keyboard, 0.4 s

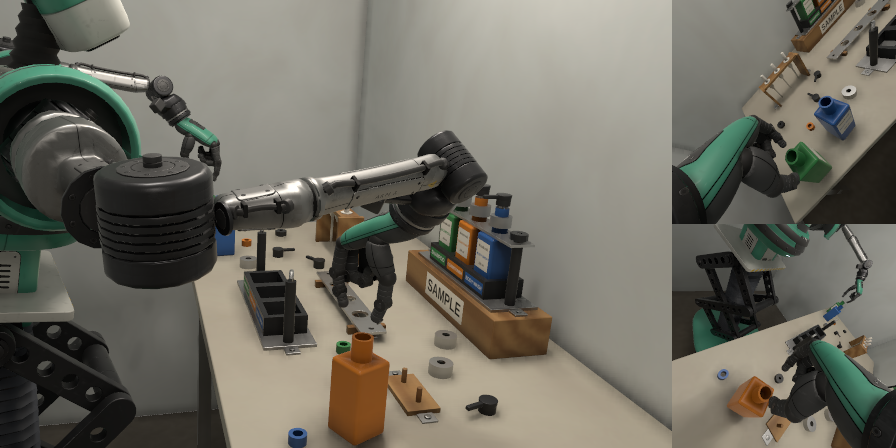R 50 320 776, -1 100 -1, -69 0 72, 28, tips 15 18 124, 15 76 125, 6 44 74, -10 40 66, -22 39 59. L -304 333 1566, -1 100 1, -100 -1 -3, 28, tips 15 -17 125, 15 -76 125, 6 -44 75, -10 -40 66, -21 -39 60. Base. Camera 1293, 2 27 96, 100 -6 0

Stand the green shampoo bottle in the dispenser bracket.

R> d5 f8 s10 q2
